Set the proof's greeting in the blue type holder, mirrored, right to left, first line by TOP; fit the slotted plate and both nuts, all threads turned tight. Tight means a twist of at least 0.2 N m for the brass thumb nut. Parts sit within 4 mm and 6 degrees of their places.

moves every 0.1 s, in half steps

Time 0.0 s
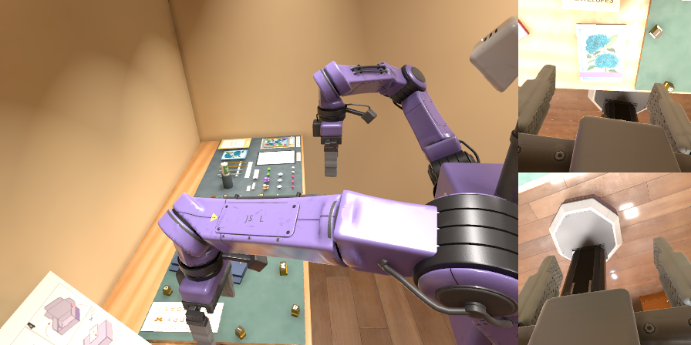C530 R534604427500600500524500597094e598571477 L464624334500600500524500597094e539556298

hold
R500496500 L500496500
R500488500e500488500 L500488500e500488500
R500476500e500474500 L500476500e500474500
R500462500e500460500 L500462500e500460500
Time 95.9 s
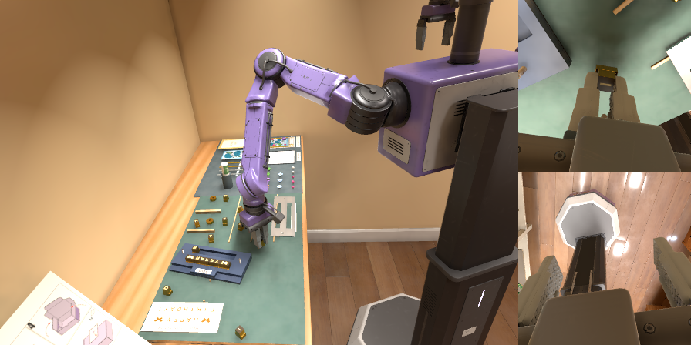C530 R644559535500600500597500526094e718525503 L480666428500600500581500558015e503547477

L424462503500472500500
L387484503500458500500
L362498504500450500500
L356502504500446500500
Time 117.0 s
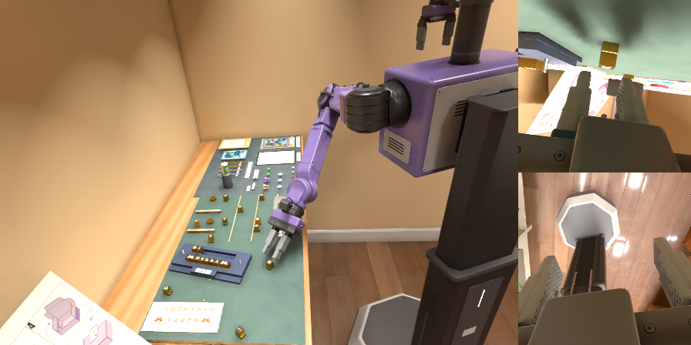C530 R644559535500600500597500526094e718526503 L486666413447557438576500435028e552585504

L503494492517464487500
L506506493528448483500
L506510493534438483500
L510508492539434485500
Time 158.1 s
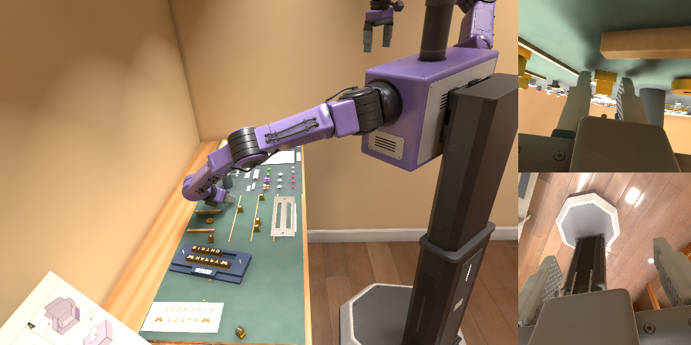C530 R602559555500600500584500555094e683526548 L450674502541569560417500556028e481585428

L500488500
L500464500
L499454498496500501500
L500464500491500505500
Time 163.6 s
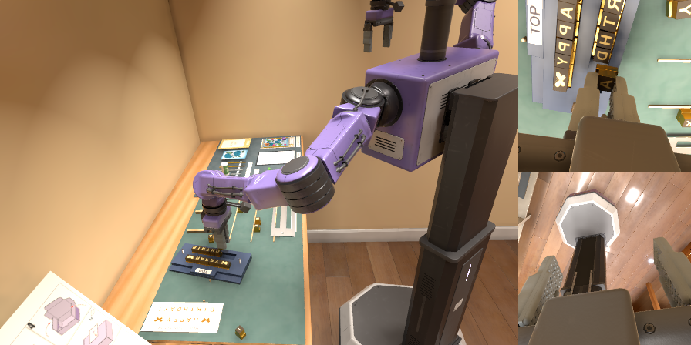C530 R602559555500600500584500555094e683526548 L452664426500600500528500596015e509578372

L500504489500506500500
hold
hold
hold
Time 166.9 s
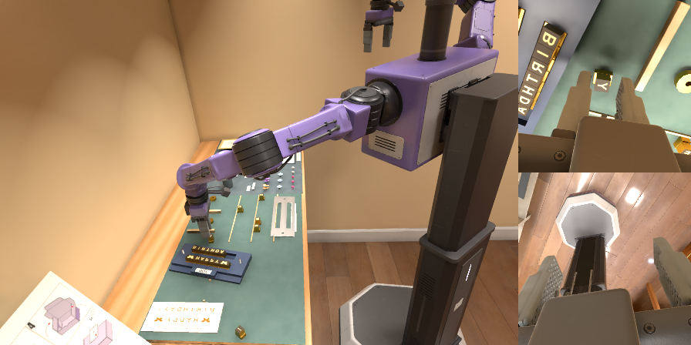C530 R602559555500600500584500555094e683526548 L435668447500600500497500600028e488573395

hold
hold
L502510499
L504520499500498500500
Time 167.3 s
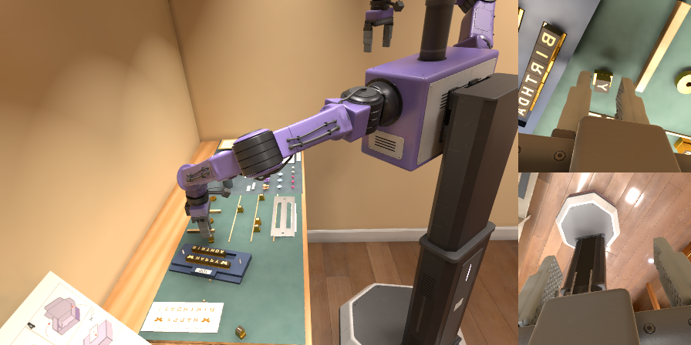C530 R602559555500600500584500555094e683526548 L435669447500600500497500600028e488573395

L504528499
L502528499
L500522500
L500514500500500500472
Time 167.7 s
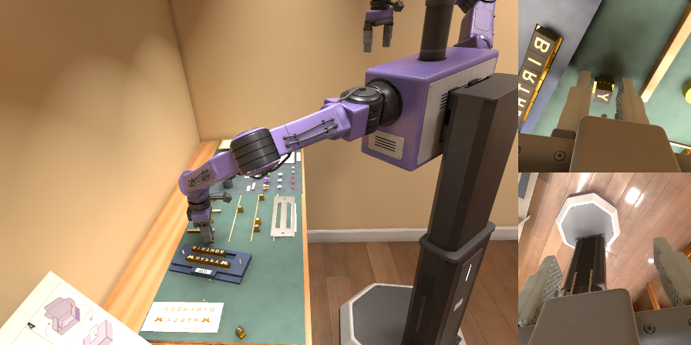C530 R602559555500600500584500555094e683526548 L436674447500600500497500600028e487573398

hold
L500502500
hold
L500496500
L500476500
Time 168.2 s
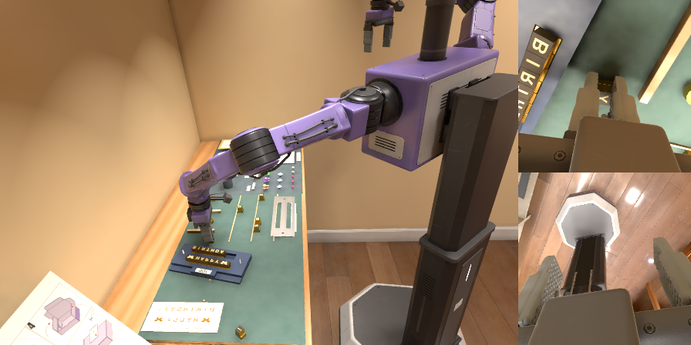C530 R602559555500600500584500555094e683526548 L436674447500600500497500600015e487573398

L500450500500498500500
L503436497500488500500
L509440490500472500500
L517462483500442500500
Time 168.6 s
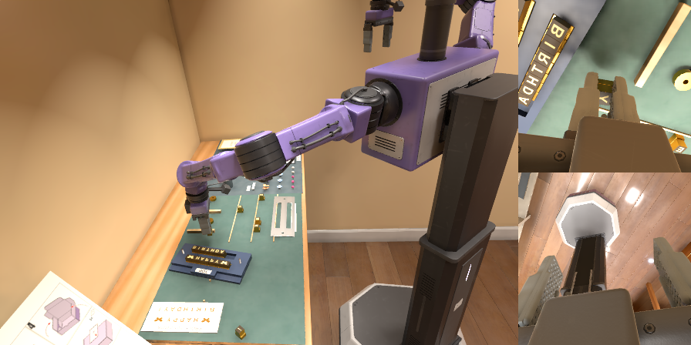C530 R602559555500600500584500555094e683526548 L436666446500600500492500600015e490574392

L522484474500414500500
L525498469500396500500
L528500468502390499500
L530500467502388499500e528504466
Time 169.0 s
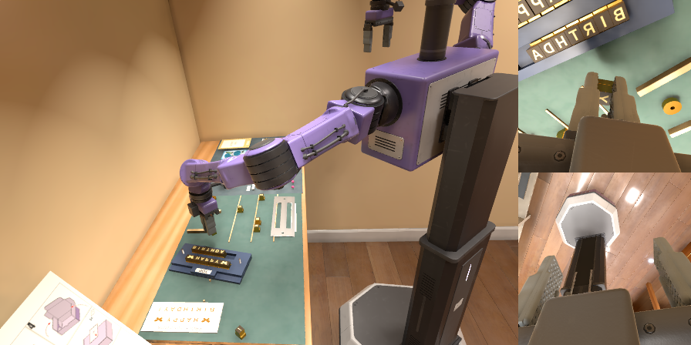C530 R602559555500600500584500555094e683526548 L440662441500600500433500575015e495576385

L530500467501386497500e530508467
L529500465499386498500e529506470
L528498468500386500500e535514467
L529500465500386500500
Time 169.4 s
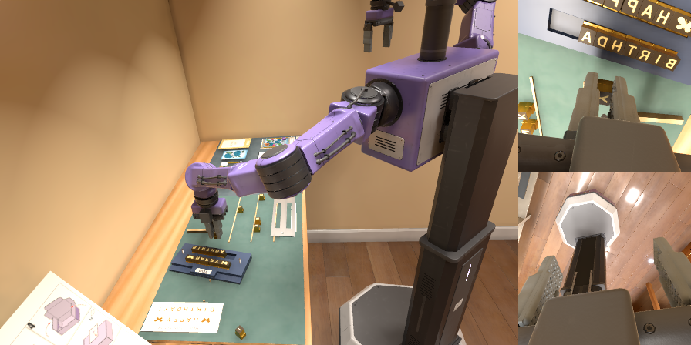C530 R602559555500600500584500555094e683526548 L446662434500600500401500510015e501577379

L530500467500386500500
L530500467500386500500
L528500468500386500500
L528504468500388500500
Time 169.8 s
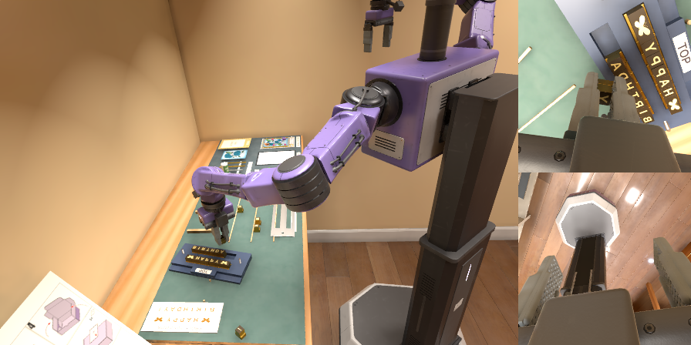C530 R602559555500600500584500555094e683526548 L452662428499600500420500440015e509581373

L526510468499394498500
L520512475500418500500
L513512484500446500500
L506508493500474500500
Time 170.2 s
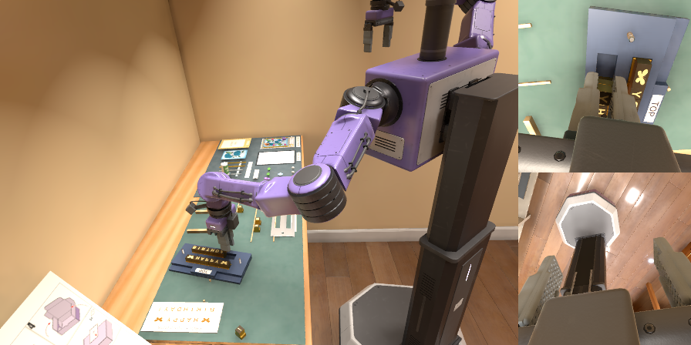C530 R602559555500600500584500555094e683526548 L456664423500600500464500407015e515585369

hold
hold
hold
L502508499
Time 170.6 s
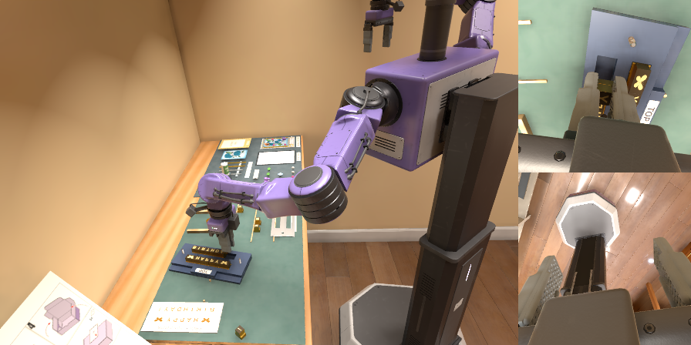C530 R602559555500600500584500555094e683526548 L456665423500600500468500405015e516585369

L502516499
L502522499
L500520500
L500518500
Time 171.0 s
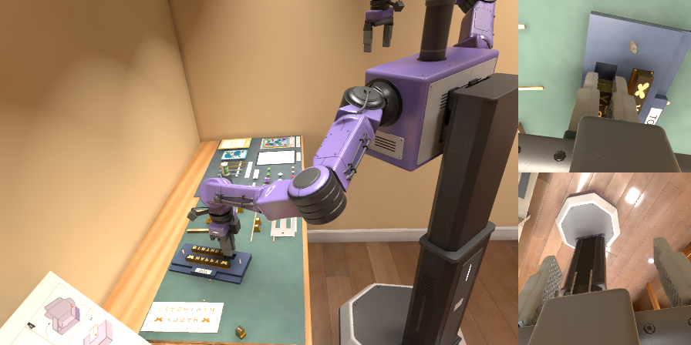C530 R602559555500600500584500555094e683526548 L456669423500600500468500405015e515586370

L500516500
L498516501
L496516501
hold
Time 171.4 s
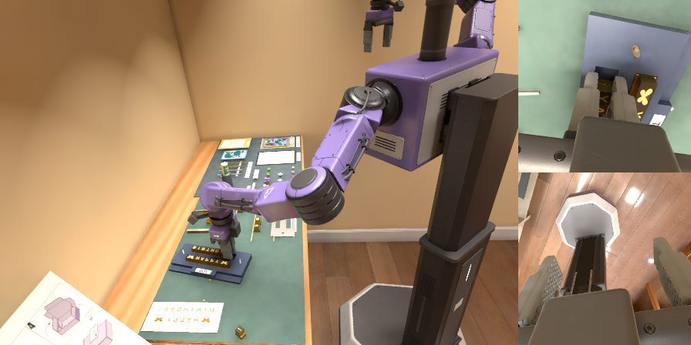C530 R602559555500600500584500555094e683526548 L456672423500600500468500405015e514587371

hold
L500500500
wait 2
L500500500500500500510
L500500500500500500509
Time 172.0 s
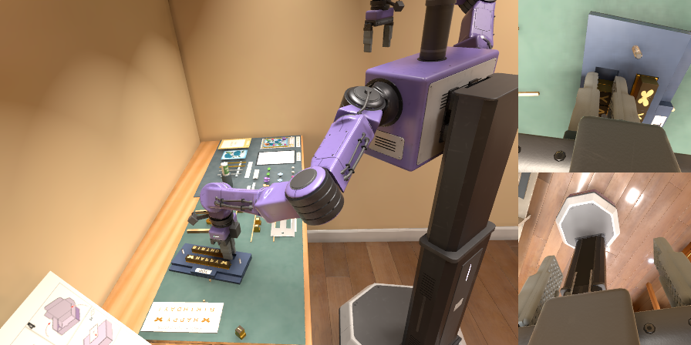C530 R602559555500600500584500555094e683526548 L456672423500600500468500405015e514587371

hold
hold
L502486499
L502462499
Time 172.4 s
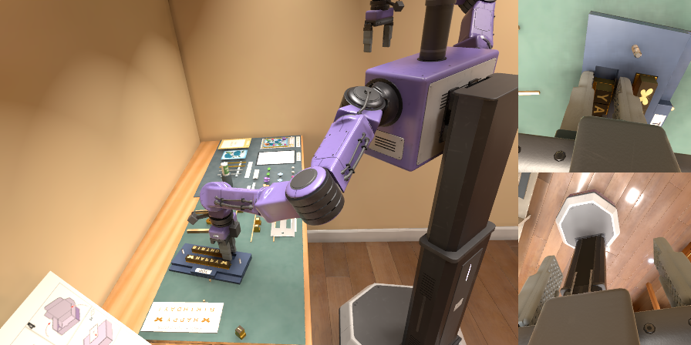C530 R602559555500600500584500555094e683526548 L456671423500600500468500405024e514587371

L502454493500506500500
L503468480500516500500
L508486454500542500504
L510498419500572500500
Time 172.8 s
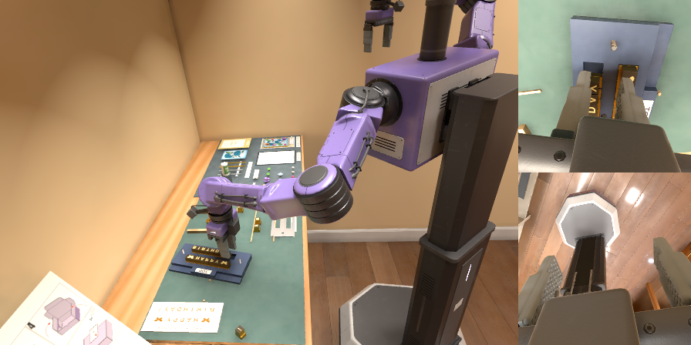C530 R602559555500600500584500555094e683526548 L456665417500600500452500412028e518584368

L513500394500596500500
L516500380500606500500
L517498378500612500500
L516500376498612501500
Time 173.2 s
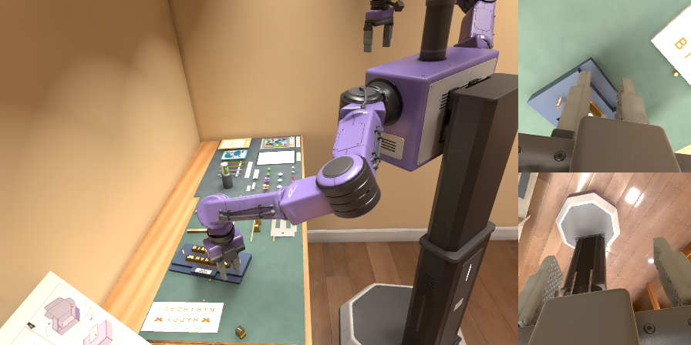C530 R602559555500600500584500555094e683526548 L459665395500600501407500463028e528577362

L516500376498612501500
L516500376498612501500
L517502378500612500500
L516508380500610500500
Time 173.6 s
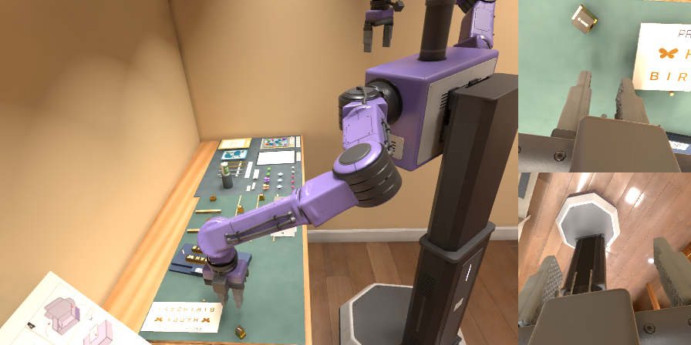C530 R602559555500600500584500555094e683526548 L462666372500600501406500534028e535571360

L514512398500594500500
L511514427497568499500
L506512461497540499500e496494501
L502508484e496494501
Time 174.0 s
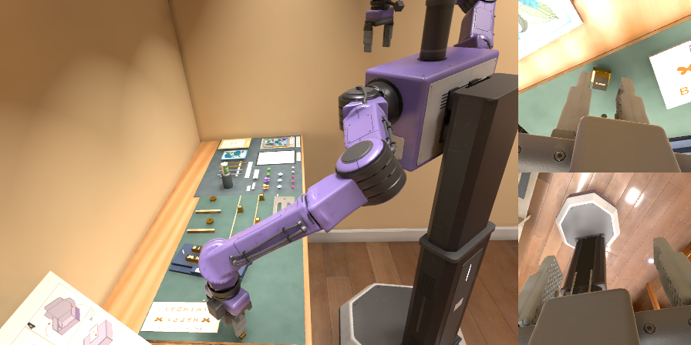C530 R602559555500600500584500555094e683526548 L464668359500600500427500568028e536569359

L500502496500506500500e498496501
hold
hold
hold
L503512501
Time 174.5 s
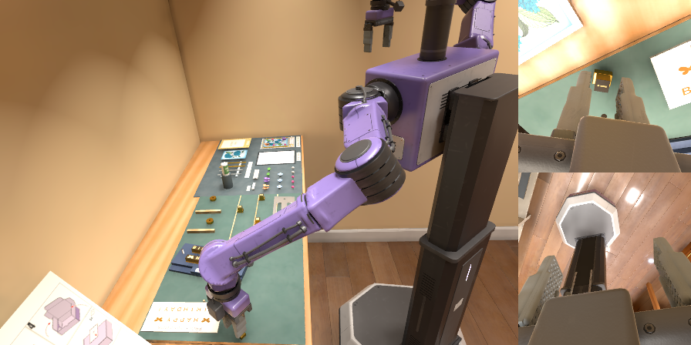C530 R602559555500600500584500555094e683526548 L464668359500600500428500569028e536569360

L503522503
L503528501
L500526500
L500522500
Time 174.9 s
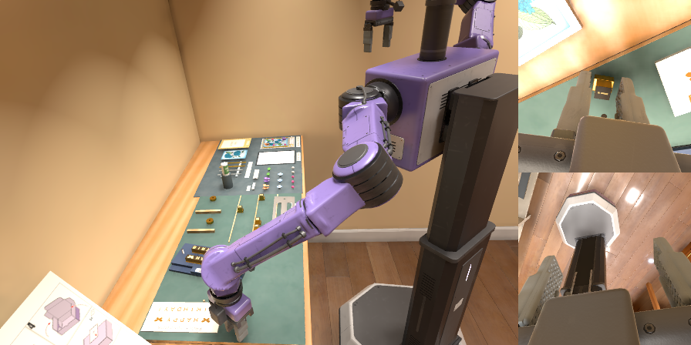C530 R602559555500600500584500555094e683526548 L465673359500600500428500569028e535571360

L501514502500500500472
hold
L500502500
hold
L500498500
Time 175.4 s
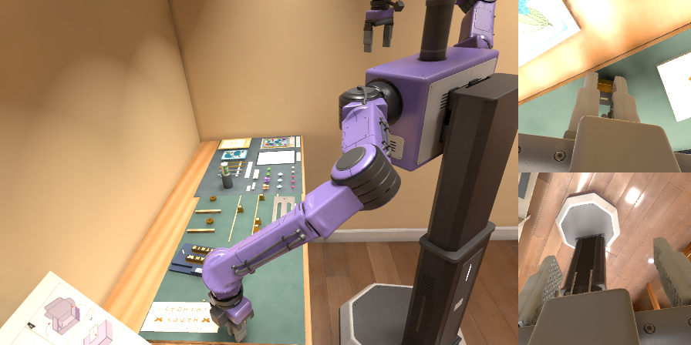C530 R602559555500600500584500555094e683526548 L465674359500600500428500569015e534572360

L500478500
L501452502500498500500
L501436513500488500500
L501438530500472500500
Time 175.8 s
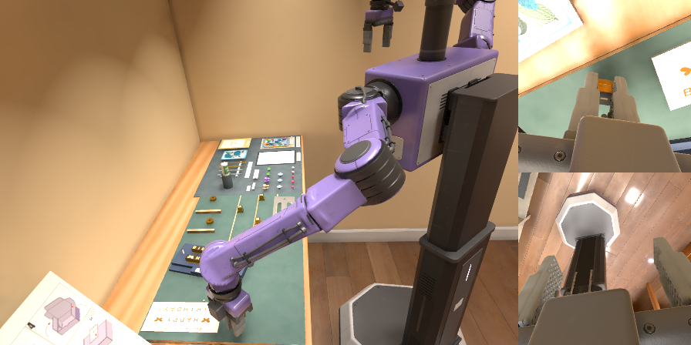C530 R602559555500600500584500555094e683526548 L464667360500600500426500567015e536568359

L496460562500442500500
L493484593500416500500
L490498613500398500500
L488500620500390500500
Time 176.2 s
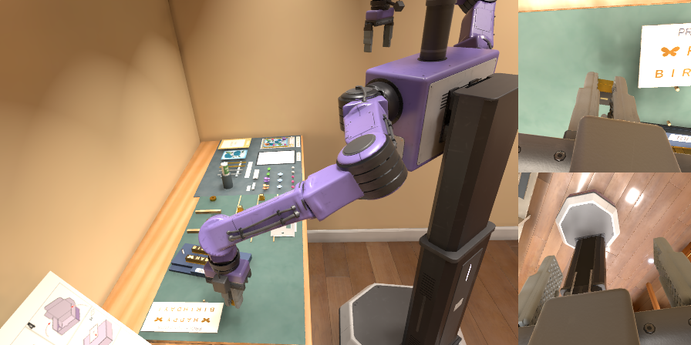C530 R603559555500600500584500555094e683526548 L464662372500600500406500534015e536567360

L490500619502388499500
L493500621503388501500
L493500621503388501500
L491500621500388500500
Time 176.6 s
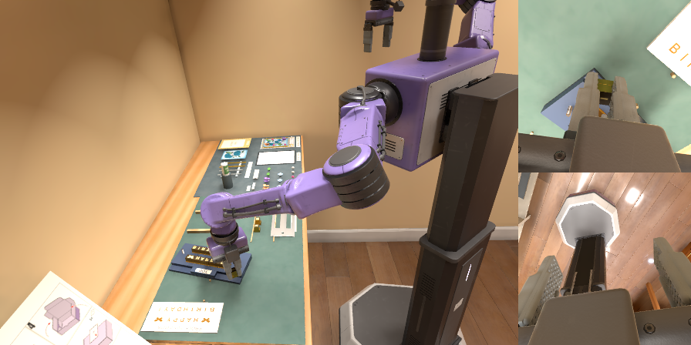C530 R602559555500600500584500555094e683526548 L462662397500600500411500455015e530573361

L490504619502390499500
L492508612500396500500
L494510586500418500500
L496510555500446500500
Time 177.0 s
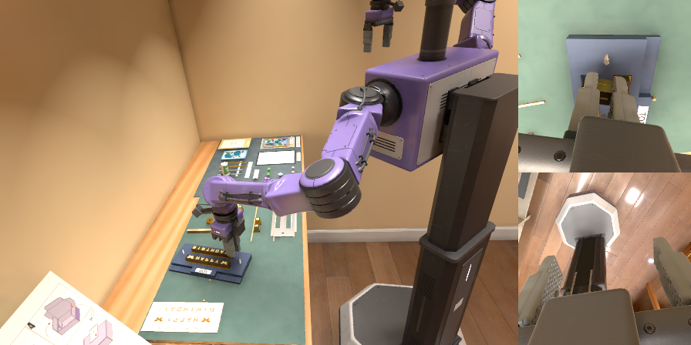C530 R602559555500600500584500555094e683526548 L460664416500600500451500413015e520580366

L499508526502472499500
hold
hold
hold
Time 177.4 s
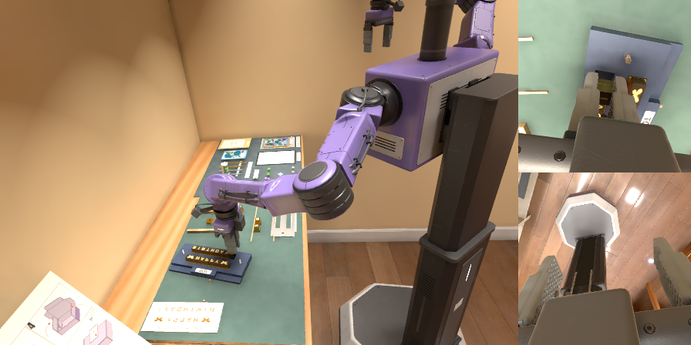C530 R602559555500600500584500555094e683526548 L460665421500600500468501405015e518582367

hold
L498508501
L498516501498500501500
L498522501
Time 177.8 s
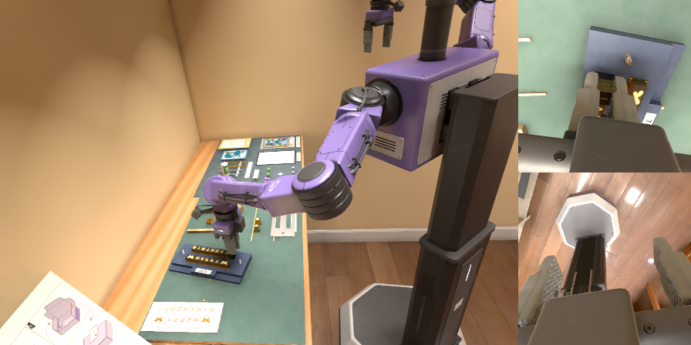C530 R602559555500600500584500555094e683526548 L460667422500600500468500405015e517582368

L500522500
L500518500
L500516500
L500514500
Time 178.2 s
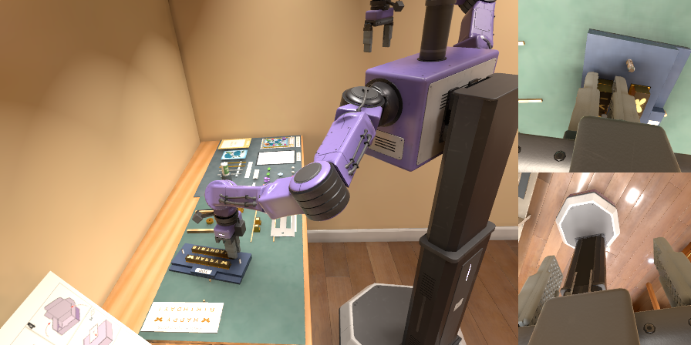C530 R602559555500600500584500555094e683526548 L460670422500600500468500405015e516583368

L500516500
L500512500
hold
hold
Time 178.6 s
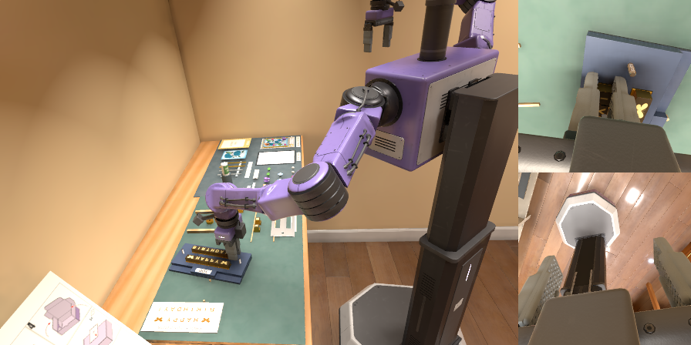C530 R602559555500600500584500555094e683526548 L460672422500600500468500405015e515583369

L500500500500500500510
L500500500500500500509
hold
L500500500
L500496500
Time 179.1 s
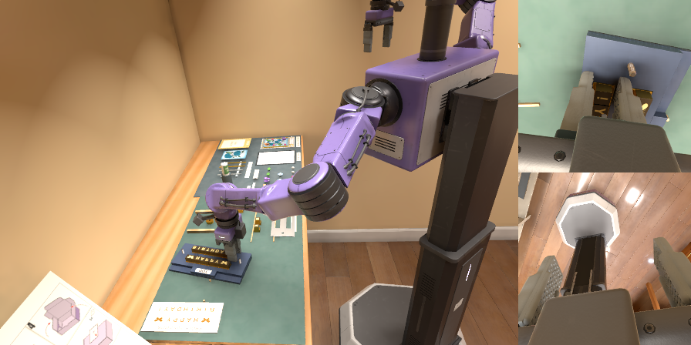C530 R602559555500600500584500555094e683526548 L460672422500600500468500405024e515583369

L500476500
L503454501
L511456511500510500500
L525474525500522500540
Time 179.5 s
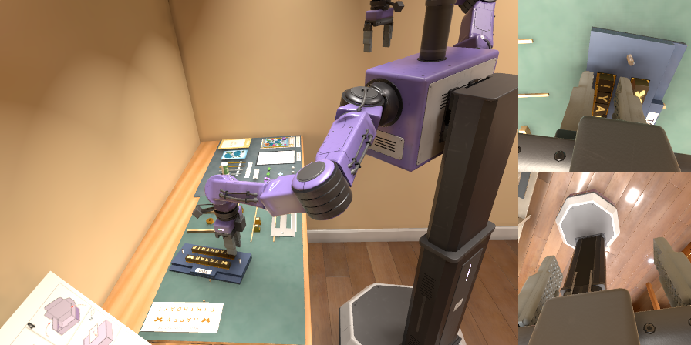C530 R602559555500600500584500555094e683526548 L461666423500600500464500407024e517582368

L549490554500548500540
L572498582500570500540
L589500598500586500529
L596500605500590500500
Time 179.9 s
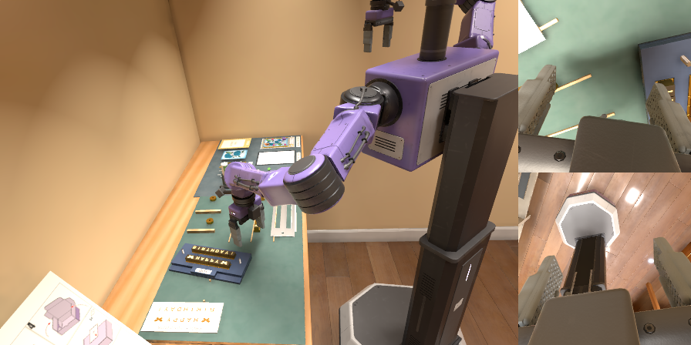C530 R602559555500600500584500555094e683526548 L474665438499600500427499432093e514579369

L598498604499592498500
L596500605499592498500
L593500602501590497500
L589500597502584499500
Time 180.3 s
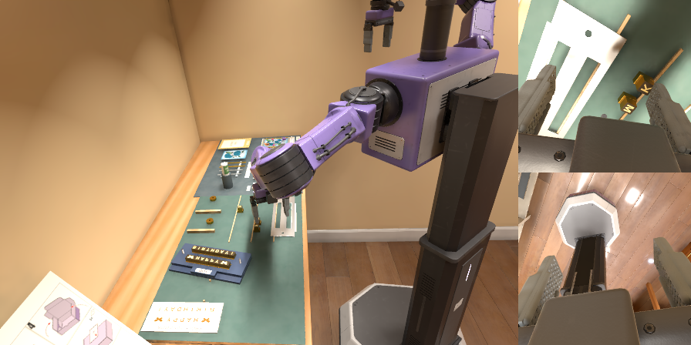C530 R602559555500600500584500555094e683526548 L492665457500600500401500485093e501576379

L569500574502564499500
L545500549502542499500
L520498524502520499500
hold
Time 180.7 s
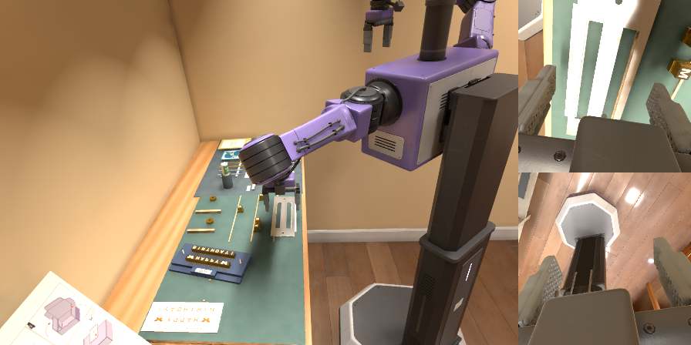C530 R602559555500600500584500555094e683526548 L500665466500600500401500511093e492575389

L501500502500502500500
L500500500
hold
L500502500
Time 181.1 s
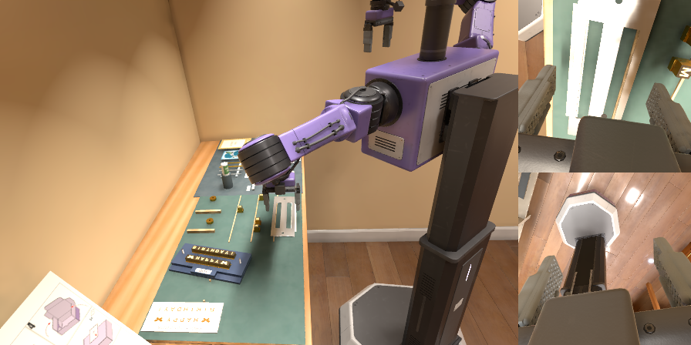C530 R602559555500600500584500555094e683526548 L500665466500600500401500511093e492575390

L500520500500500506500
L497540499501500513500
L497550499501500513500
L497548499
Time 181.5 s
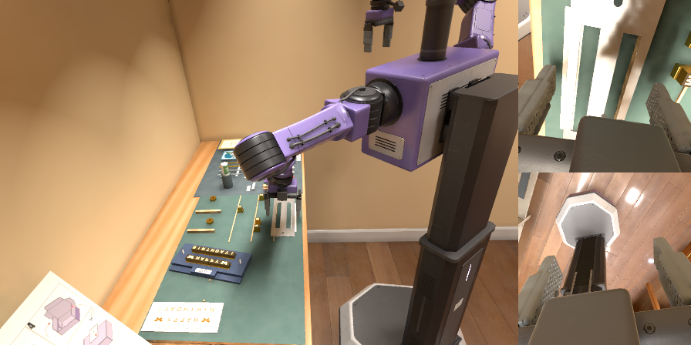C530 R602559555500600500584500555094e683526548 L500671466494600500401494511093e489575394

L500538500
L502528499
L502516499
L500508500500500500460
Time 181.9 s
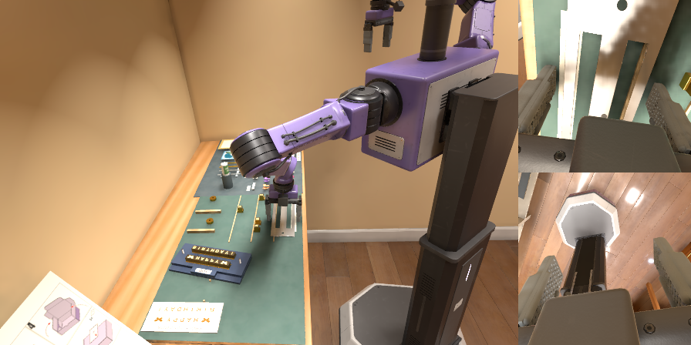C530 R602559555500600500584500555094e683526548 L500677466493600500401493511093e487575398

L499504498500498500460
L497504499500500500460
L497502499500500500490
L497498499500500500490
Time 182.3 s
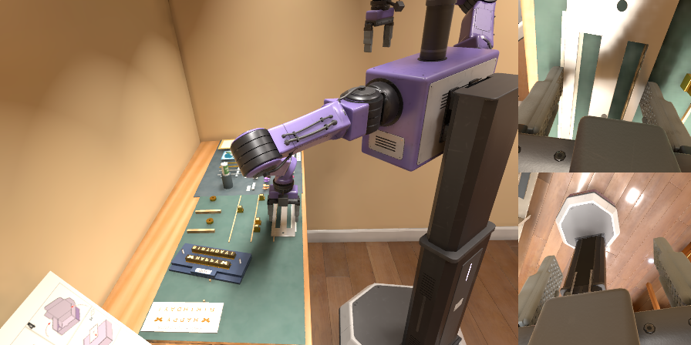C530 R603559555500600500584500555094e683526548 L500677465494600500401494511079e487575398

L497478499500500500490
L498452501
L500436500501498502500
L495438493500494500500
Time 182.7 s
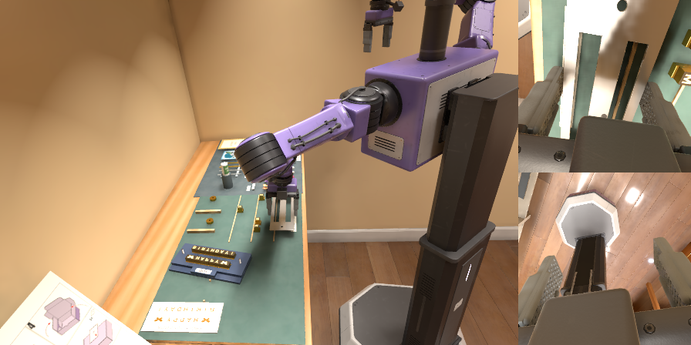C530 R602559555500600500584500555094e683526548 L500668465493600501401493510079e490575393

L474460476500480500500
L449484457499464498500
L427498438499448498500
L414500426501438497500
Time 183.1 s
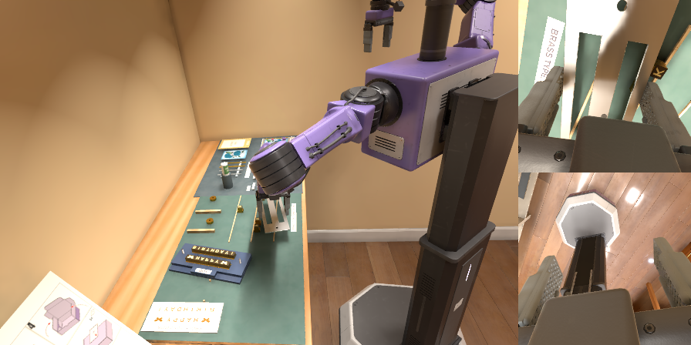C530 R602559555500600500584500555094e683526548 L490665457495600499401495485079e498576382

L407500420501432497500e555506447
L407500420501430497500
L407500420501432497500
L408500422501432497500
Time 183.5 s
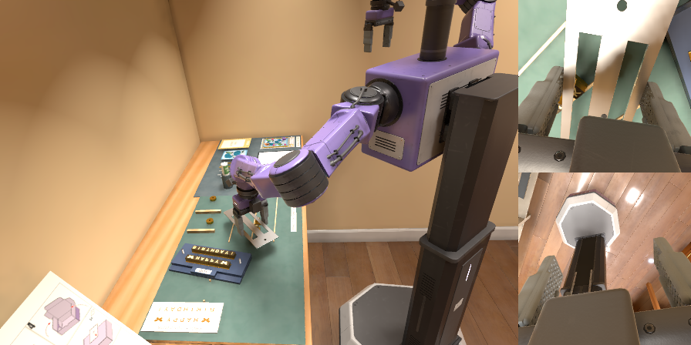C530 R602559555500600500584500555094e683526548 L472665442498600499417497444079e507578374

L407500420501432497500
L407500420502432499500
L408502422502434499500
L413506429503436501500
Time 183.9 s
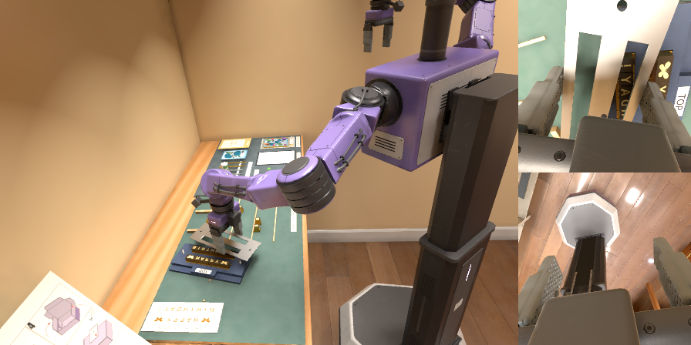C530 R602559555500600500584500555094e683526548 L457665429500600499445500416079e510581372

L434510444500450500500
L457510465501468502500
L479506484
L493502494501496502500
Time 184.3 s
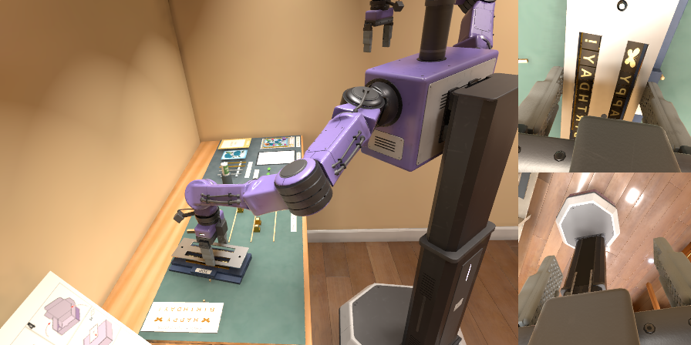C530 R602559555500600500584500555094e683526548 L447667421500600500468500405079e509582373

hold
hold
hold
L498502501496500500500
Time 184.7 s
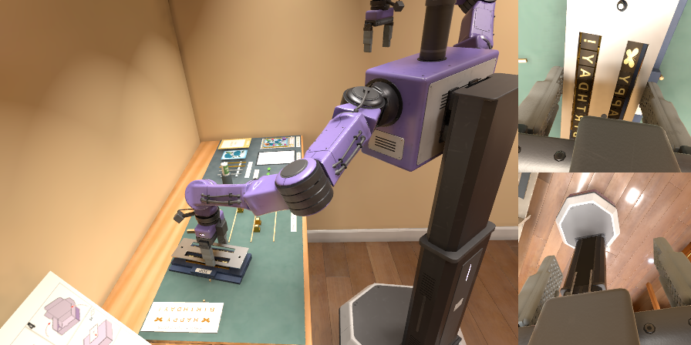C530 R602559555500600500584500555094e683526548 L447667420500600500468500405079e510582373

L496504501494500500500
L496506501
L499508503
L501510502
